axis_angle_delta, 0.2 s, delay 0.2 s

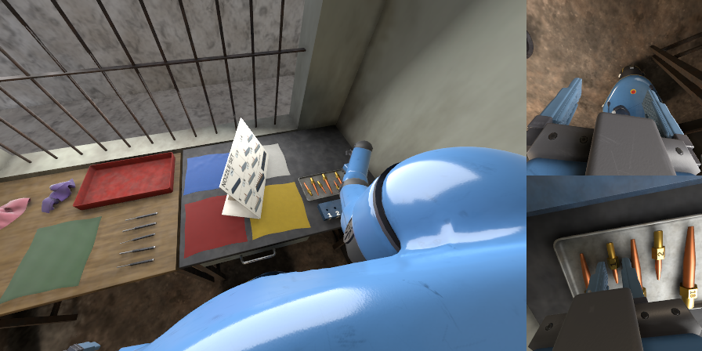R 390 -671 863, -15 3 -99, 17 99 0, 24. L 180 550 883, 0 0 -100, 71 -71 0, 94. Base. Head -25 54. Camera 97 -30 1661, 53 -24 -81, -41 -91 0

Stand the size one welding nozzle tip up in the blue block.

right position: 0.0 0.0 -0.2; rotation: -0.54 -0.71 0.45 0.1
left position: 0.0 0.0 0.0
base: 0.0 0.0 0.0
